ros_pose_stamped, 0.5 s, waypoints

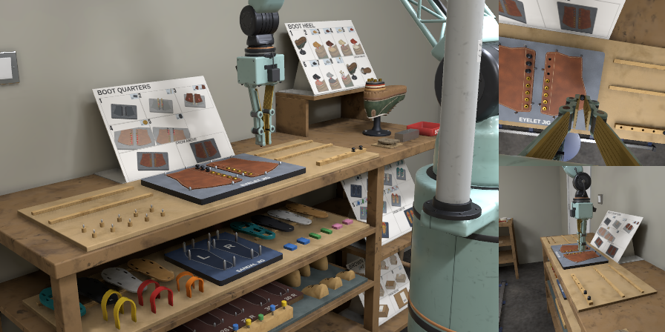R 755 -150 111, -1 -2 -100, -1 -100 2, 11. Camera -433 1061 477, 69 -67 -26, -70 -71 -2
pose: {position: {x: 0.7554, y: -0.1499, z: 0.1106}, orientation: {x: 1.000, y: -0.003, z: -0.003, w: 0.008}}
gripper: {position: 0.0108}

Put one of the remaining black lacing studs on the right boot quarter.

pose: {position: {x: 0.7955, y: -0.0504, z: 0.0922}, orientation: {x: 1.000, y: -0.003, z: 0.000, w: 0.001}}
gripper: {position: 0.0070}
